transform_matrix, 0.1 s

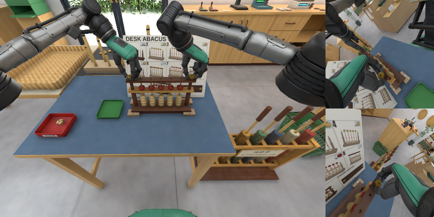R 602 -115 190, 0 2 -100, 21 -98 -2, 18, tips 15 31 124, 24 63 125, 5 64 125, -10 42 56, -22 42 51. L 597 134 192, 1 0 -100, 32 95 1, 18, tips 14 -29 124, 24 -61 125, 6 -63 125, -10 -42 56, -22 -42 51. Base. Camera 159 0 475, 68 0 -74, 0 -100 0
right matrix: 0.977 0.212 0.003 0.602 0.212 -0.977 0.018 -0.115 0.006 -0.017 -1.000 0.190; gripper: 0.018; thumb: 0.015 0.031 0.124; index: 0.024 0.063 0.125; middle: 0.005 0.064 0.125; ring: -0.010 0.042 0.056; little: -0.022 0.042 0.051
left matrix: -0.948 0.317 0.009 0.597 0.317 0.948 0.003 0.134 -0.008 0.006 -1.000 0.192; gripper: 0.018; thumb: 0.014 -0.029 0.124; index: 0.024 -0.061 0.125; middle: 0.006 -0.063 0.125; ring: -0.010 -0.042 0.056; little: -0.022 -0.042 0.051
base: 0.000 0.000 0.000

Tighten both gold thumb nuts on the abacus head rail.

right matrix: 0.977 0.213 0.001 0.601 0.213 -0.977 0.018 -0.114 0.005 -0.018 -1.000 0.191; gripper: 0.003; thumb: 0.017 0.041 0.121; index: 0.023 0.057 0.123; middle: 0.005 0.059 0.123; ring: -0.010 0.042 0.057; little: -0.021 0.041 0.052
left matrix: -0.949 0.316 0.009 0.597 0.317 0.949 0.004 0.134 -0.007 0.007 -1.000 0.193; gripper: 0.003; thumb: 0.015 -0.040 0.121; index: 0.023 -0.056 0.123; middle: 0.006 -0.057 0.122; ring: -0.010 -0.043 0.056; little: -0.021 -0.041 0.052
